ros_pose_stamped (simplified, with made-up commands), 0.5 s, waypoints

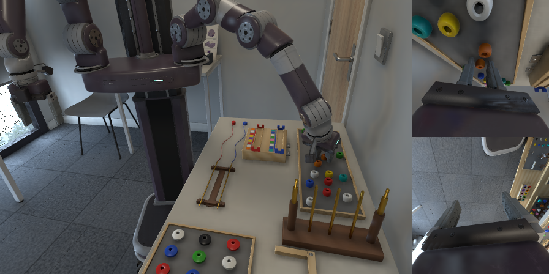R 317 -266 204, 0 0 -100, 0 100 0, 94. L 325 611 28, -37 35 -86, -69 -72 1, 30. Base. Camera 1039 290 519, -87 -6 -49, -3 100 -8
right_pose: {position: {x: 0.3165, y: -0.2655, z: 0.2036}, orientation: {x: 0.000, y: -1.000, z: 0.000, w: 0.001}}
right_gripper: {position: 0.0940}
left_pose: {position: {x: 0.3251, y: 0.6109, z: 0.0284}, orientation: {x: -0.893, y: 0.362, z: 0.249, w: 0.097}}
left_gripper: {position: 0.0295}
base: {forward: 0.0000, left: 0.0000, turn_left: 0.000}

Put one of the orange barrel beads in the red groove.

right_pose: {position: {x: 0.3166, y: -0.2656, z: 0.2035}, orientation: {x: 0.000, y: -1.000, z: 0.000, w: 0.001}}
left_pose: {position: {x: 0.3234, y: 0.6101, z: 0.0318}, orientation: {x: -0.895, y: 0.360, z: 0.244, w: 0.095}}
left_gripper: {position: 0.0175}
base: {forward: 0.0000, left: -0.0001, turn_left: 0.000}
